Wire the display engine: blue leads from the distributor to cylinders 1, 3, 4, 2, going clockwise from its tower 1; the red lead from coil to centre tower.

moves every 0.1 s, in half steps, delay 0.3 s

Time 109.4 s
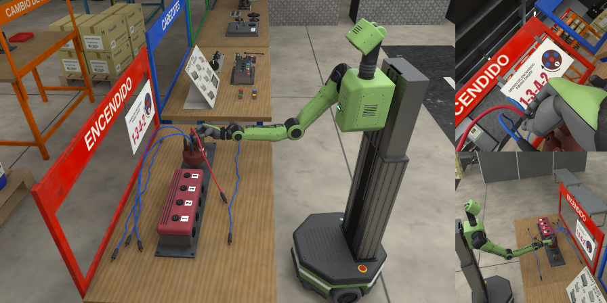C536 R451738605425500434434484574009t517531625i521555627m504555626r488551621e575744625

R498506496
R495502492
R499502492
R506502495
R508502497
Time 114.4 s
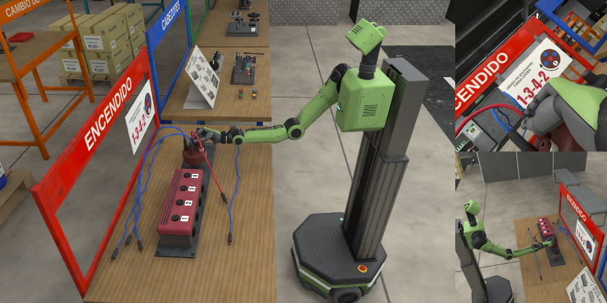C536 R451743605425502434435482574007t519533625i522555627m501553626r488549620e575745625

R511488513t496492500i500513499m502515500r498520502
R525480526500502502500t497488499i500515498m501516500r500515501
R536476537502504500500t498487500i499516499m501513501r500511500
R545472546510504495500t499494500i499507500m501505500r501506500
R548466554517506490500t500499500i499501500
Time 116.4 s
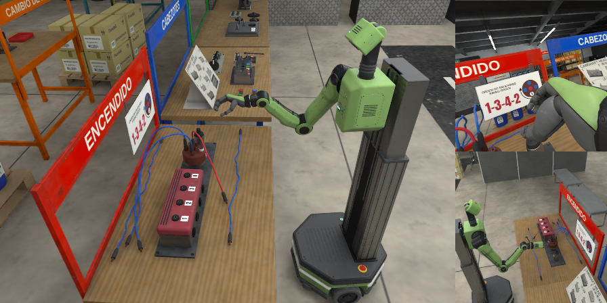C536 R482723638425551459437461567033t515523624i521570625m504571625r488571622e592754651

B527500497
B538500496
B548500495
B555500494
B561499494
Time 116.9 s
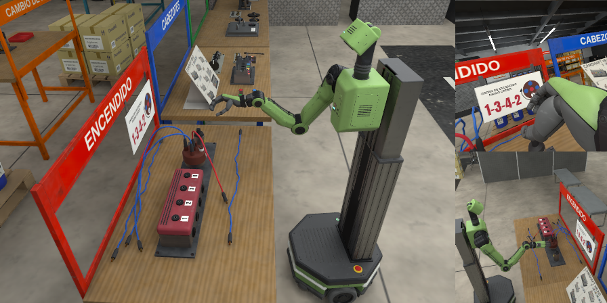C536 R472723639425551459437461567033t515523624i521570625m504571625r488571622e582754650

B564499494
B566500496
B566500497
B564500495
B559499494
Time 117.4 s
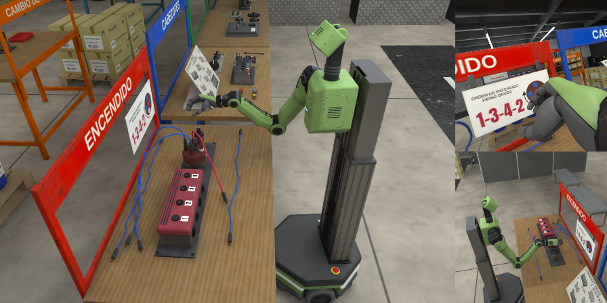C536 R440723641424551460438461568033t515523624i521570625m504571625r488571622e550754650

B553500495
B545500497
B535500498
B524500498
B513500499
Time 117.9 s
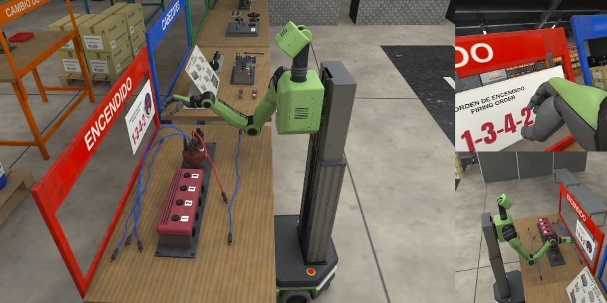C536 R408724643423551462439462570033t515523624i521570625m504571625r488571622e520754651

B504500495
B499500482
B499500464
R502498504 B500500449
R500500504 B500500442
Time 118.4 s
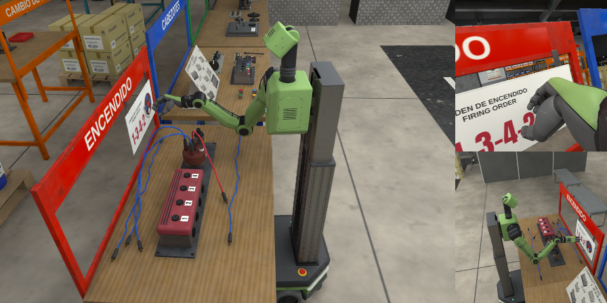C536 R405723647422551464441461571033t515523624i521570625m504571625r488571622e515754652

B500500444
R502500500500500500500 B500500453
B500500469
R498500498 B500500487
R496500496
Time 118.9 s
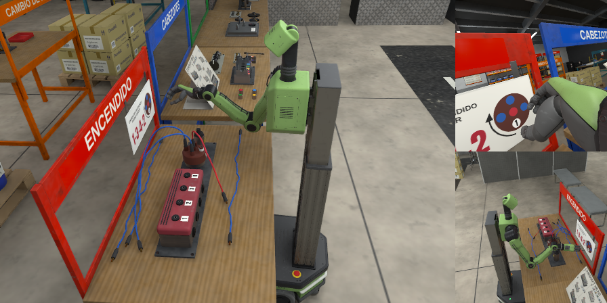C536 R421723680416551481457461582033t515523624i521570625m504571625r488571622e529754662

hold
hold
hold
R502504500500500498500
R511522493503498492500
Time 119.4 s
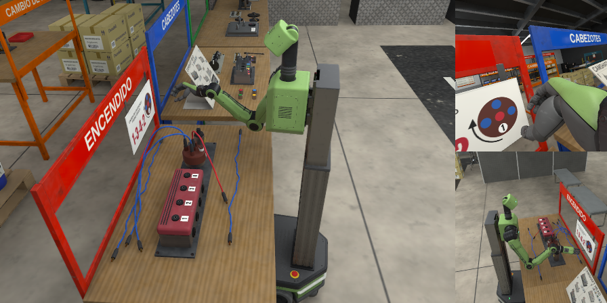C536 R421723681416551481458461582033t515523624i521570625m504571625r488571622e530754662

R525544485509498485500
R542564482508496481500
R556578478508496479500
R560584478508494479500
R558584480510494477500
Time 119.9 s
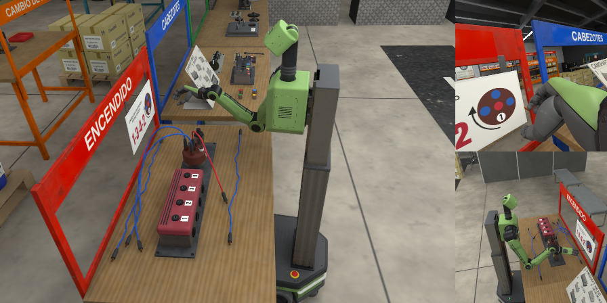C536 R427732679422560482453462580033t515523624i521570625m504571625r488571622e536757661

R551588483511492473500
R539590486513492471500
R517588492515490470500
R494582501515488468500
R467572507515488468500
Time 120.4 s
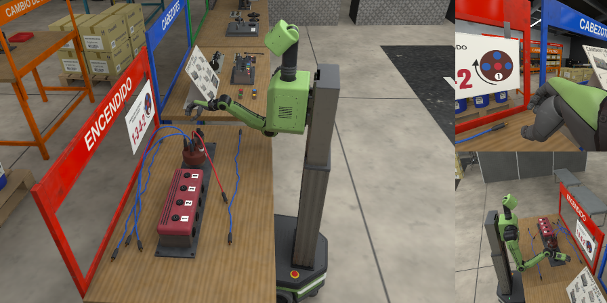C536 R442759674441580485438468572033t515523624i521570625m504571625r488571622e551762657

R445560509517484470500
R426544505515482472500
R414530502515480472500
R409514495514476475500
R406502487514474477500
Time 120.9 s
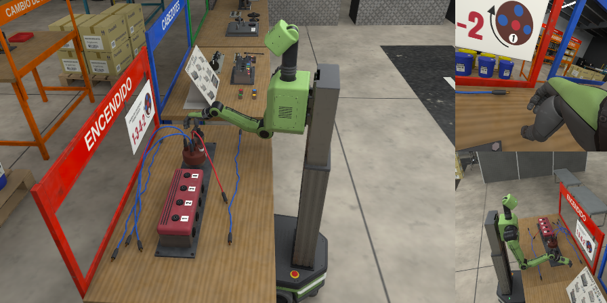C536 R433775676465593491423476560033t515523624i521570625m504571625r488571622e538760653

R410490481512472481500
R413482474512470483500
R420478468512470483500
R428476467511470485500
R443490469509474489500
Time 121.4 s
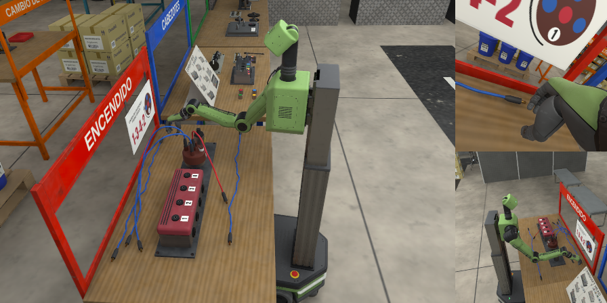C536 R409775672487599497407488536033t515523624i521570625m504571625r488571622e509745651

R461506476507480493500
R481510486504490496500
hold
R500500498500500500500
hold
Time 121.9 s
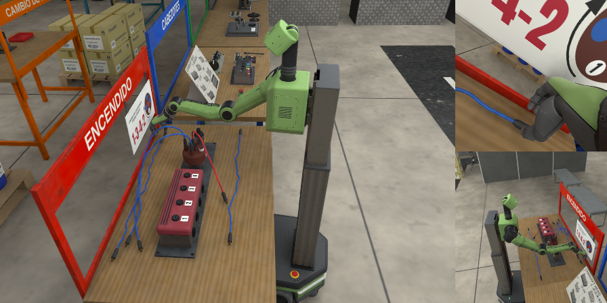C536 R396774666497600503401496515033t515523624i521570625m504571625r488571622e493729649

R502504500t500505500i500496500m500496500r500496500
R502526500i500495500m500495500r500495500
R500548500t500505500i500495500m500495500r500495500
R500546502t501509498i500495499m500498499
R500532502t500501500i500499500m500499500
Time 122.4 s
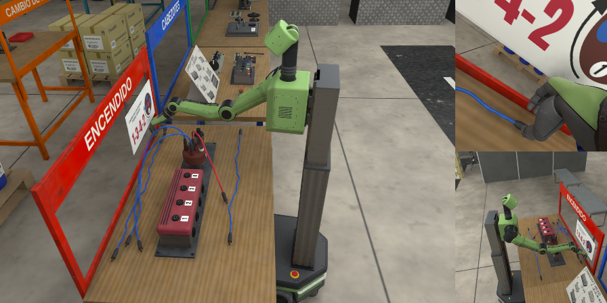C536 R396778665497600503401496515025t515527624i521567625m504567625r488567622e493729649

R500522500t501507498i500496499m500498499
R500518500t500497501i500501501m500501501
Rm500500501
hold
R500502500i500501500m500499500
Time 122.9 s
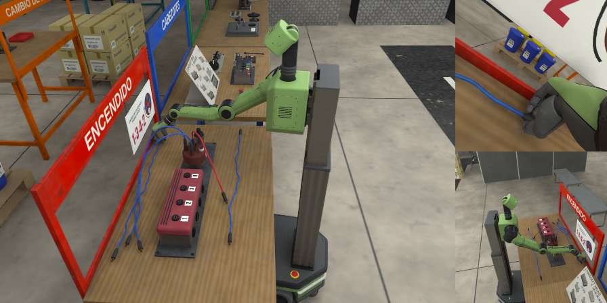C536 R396785666497600503401496515016t516533623i521563625m504565625r488566622e493728649

Rt499497500
hold
Rt499502501i500494500m500495500r500496500
Rt500503501m500494500r500495500
Ri500494500m500494500r500495500
Rt500506500i500493500r500495500
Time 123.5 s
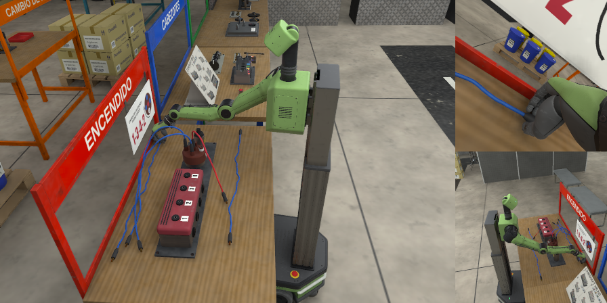C536 R396785666497600503401496515017t515530624i521562626m504563626r488564622e493728649

Rt500501499i500493499m500500499r500495500
Rt500508498i500496499m500497499r500492500
Rt501520493i499490496m500493497r500496499
Rt503532487i499485493m500490496r500496498
Rt504535484i499482491r501495498
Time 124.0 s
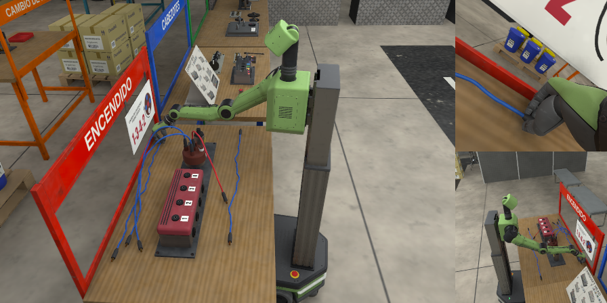C536 R396785666497600503401496515012t515531625i521557626m504559625r487556622e493728649

Ri499481491m501490496r501496498
Rt503533485
Ri499480491
Ri500479491r500498499
hold
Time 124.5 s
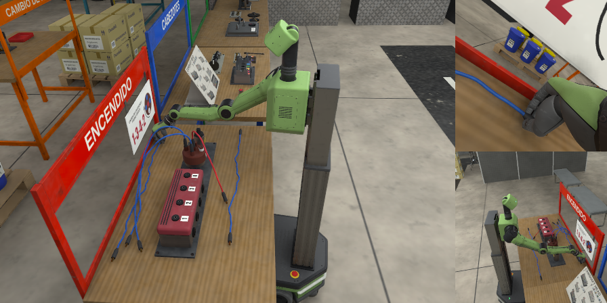C536 R396785666497600503401496515009t517534624i519558626m504558625r488555621e493728649

Rt502532486r500500501
hold
hold
R500490500t501532485i503478490r500499500
R500476500
R498454500
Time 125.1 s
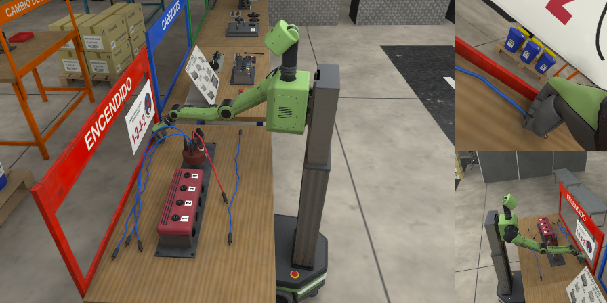C536 R396785665497600503401496515009t516534624i517558626m504557625r488554621e493728649

R502444500498502502500t503533485i495481492m500489495r500495498
R520458494495508511500
R539480490492514517500
R547482487488518523500
R541468490484520526500
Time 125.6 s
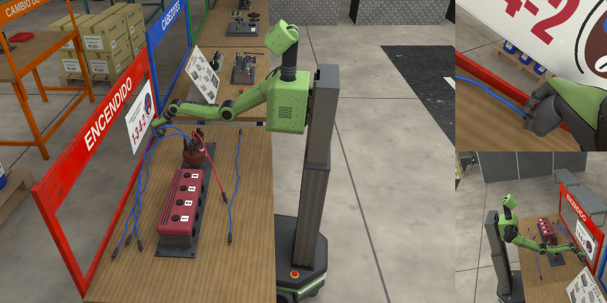C536 R397775665494600502402493518009t516533624i526556626m504558626r487555622e496733648

R537456492484520526500
R533442493482520526500
R531432493482520526500
R530426495482518526500
R530420495482516526500
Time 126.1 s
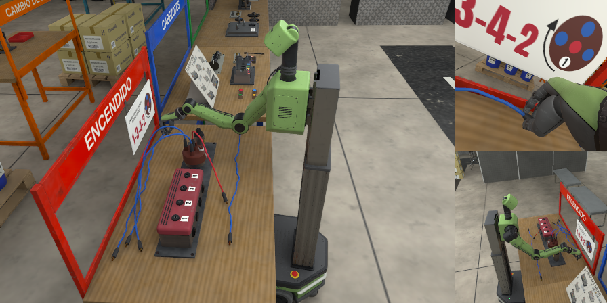C536 R408763662468594491412474539009t516533624i526557626m504558626r487554622e512749645

R531414493480516526500
R533410493479514528500
R535408492479514528500
R537406492478512526500
R539408492478510526500
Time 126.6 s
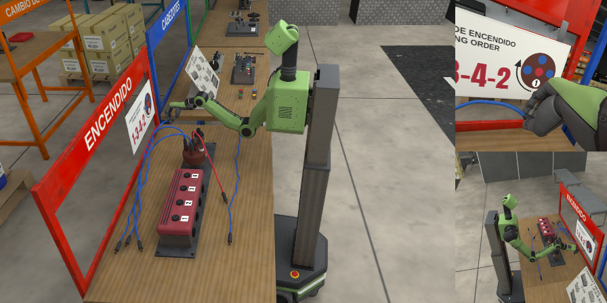C536 R416740660443580482428462557009t516533624i526556626m504558626r487554622e520754643

R537416492480508524500
R533430493484506522500
R520458496491504513500
hold
hold
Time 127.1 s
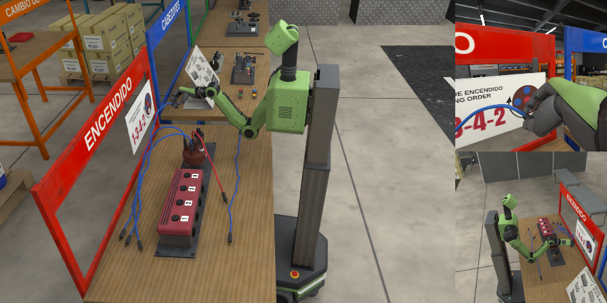C536 R424718658427563475441459569009t516533624i526557626m504558626r487554622e522755644

hold
R500500498
hold
R502500498
hold
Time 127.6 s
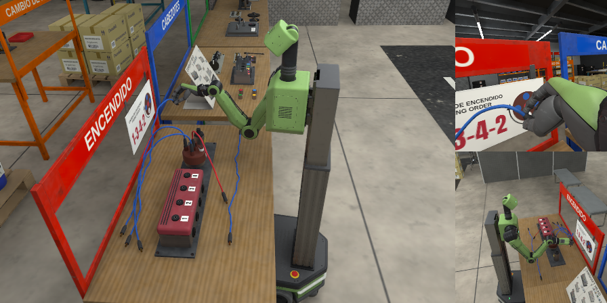C536 R425717658425562475442458570009t516533624i526557626m504558626r487554622e522755644

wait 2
R500500498498500500500 B496500503
B485500515
R502498498500500500500 B470499531
B457498545
B448497553
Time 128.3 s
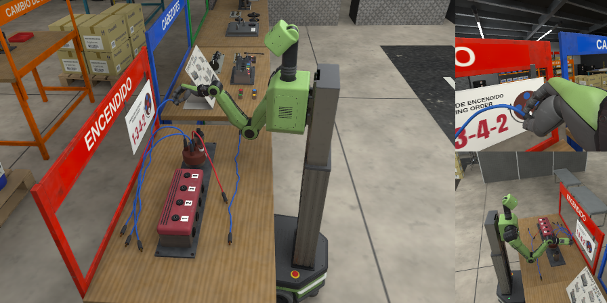C536 R426717655426562473441459569009t516533624i526557626m504558626r487554622e524755642

R506496497 B444497557
B444497555
B451498549
B462499538
B477499524
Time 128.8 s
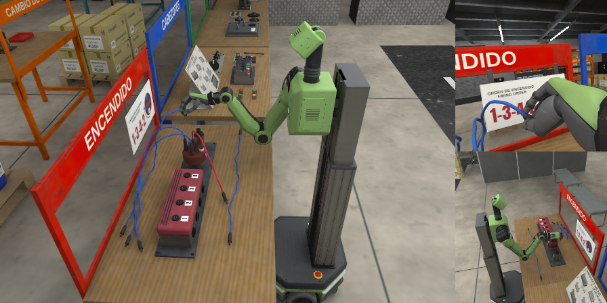C536 R444717622433562459428459556009t516533624i526557626m504558626r487554622e541755628

R492504501
R492504503
R494504501
hold
hold
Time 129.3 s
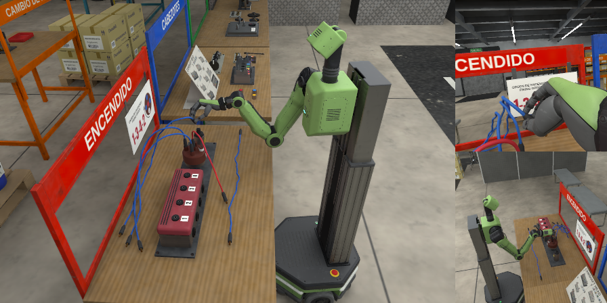C536 R452717611436562455424459551009t516533624i526557626m504558626r487554621e549755625

hold
hold
hold
hold
hold
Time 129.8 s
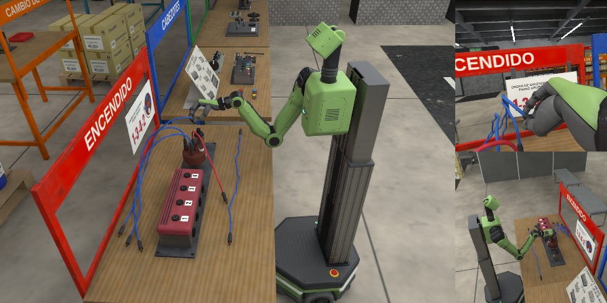C536 R452717611436562455424459551009t516533624i526557626m504558626r487554621e549755624

hold
hold
R500500500
R502504502494502503500
R507514507481506510500
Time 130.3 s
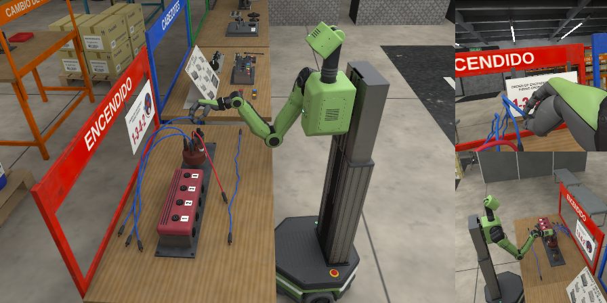C536 R452717611436562454424459551009t516533624i526557626m504558626r487554621e549755624

R511522513469508513500
R512526519465510513500
R511526525463508516500
R511526525463506516500
R515526525463504514500
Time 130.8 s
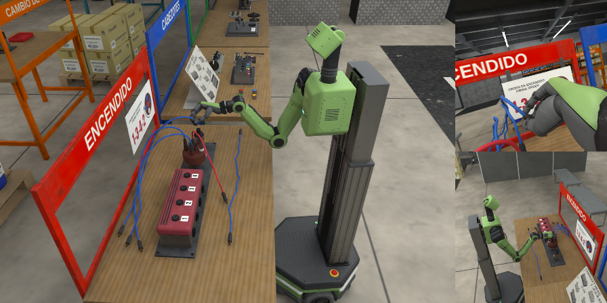C536 R454721614428544447432465564009t516533624i526557626m504558626r487554621e558759628

R518526522463502514500
R520530518463500514500
R517536512463496514500
R508542503469496511500
R491544489480498506500
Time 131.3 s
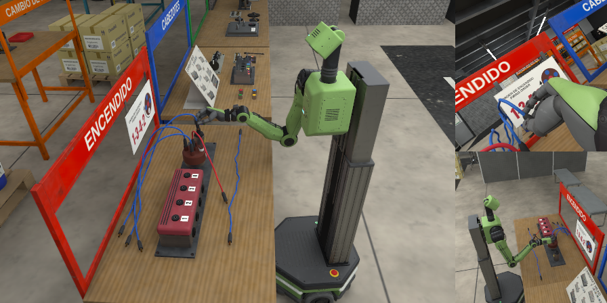C536 R458727619423514438437481575009t516533624i526557626m504558626r487554621e573763637

R482534482492500503500
R489516487
R498504496
R500500500500500500500
hold
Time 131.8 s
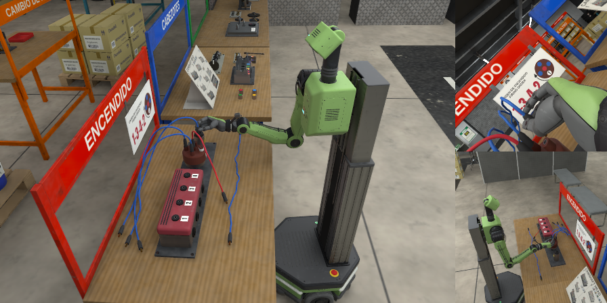C536 R457735617423503436436487576009t516533624i526557626m504558626r487554621e577764634

hold
hold
hold
R487502491498500500500
R476504482496500500500
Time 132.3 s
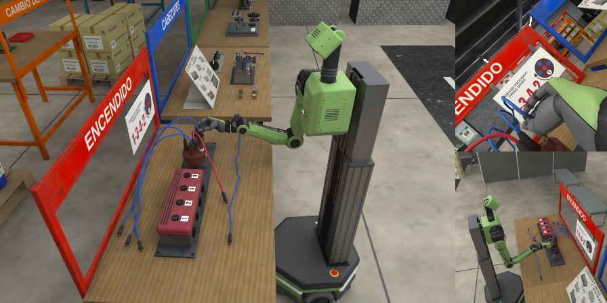C536 R456735617423503436436487576009t516533624i526557626m504558626r487554621e577764634

R476506480
R485508487498500498500
R494508497
R500506500500500500500
R500506500
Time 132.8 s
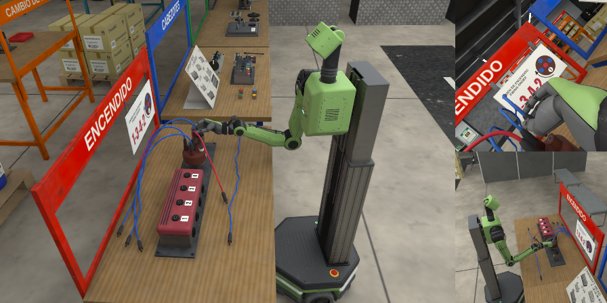C536 R452736613423502436436489576009t516533624i526557626m504558626r487554621e574764629

R500510498
R500510500
R502508500
R502508500
R500510500
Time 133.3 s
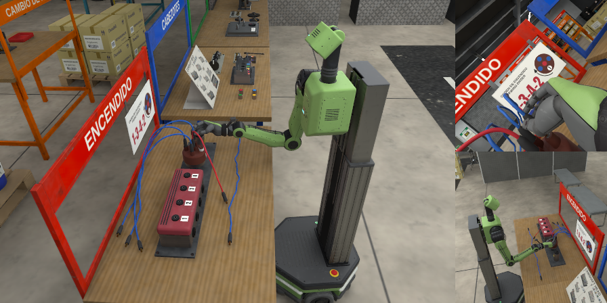C536 R452739613423502436436489576009t516533624i526557626m504558626r487554621e574764629

hold
R498510500
hold
hold
R500502500
R500494500
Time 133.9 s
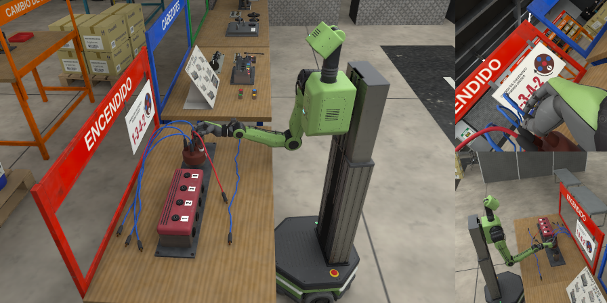C536 R452739614423501436436489576009t517534624i526557626m504558626r487554621e574764629

R498488498
R500482498
hold
hold
hold
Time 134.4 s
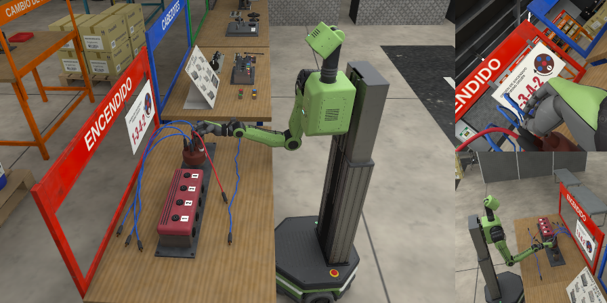C536 R452737613423502436436489576009t516534624i526557626m504558626r487553621e574764629

hold
hold
R500504500508500501500
R500508498514500501500
R500512498510500501500
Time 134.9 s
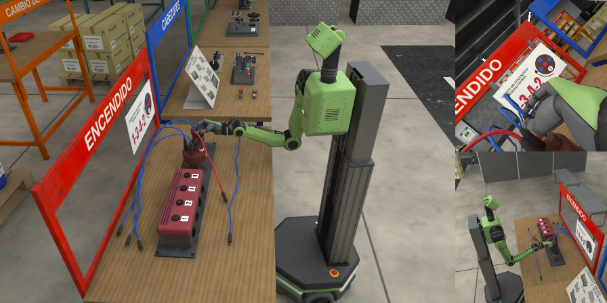C536 R452737613423502436436489576009t516534624i526557626m504558626r487553621e574764629

R500510498
R504506498
R508502497
R506500499
R502500504
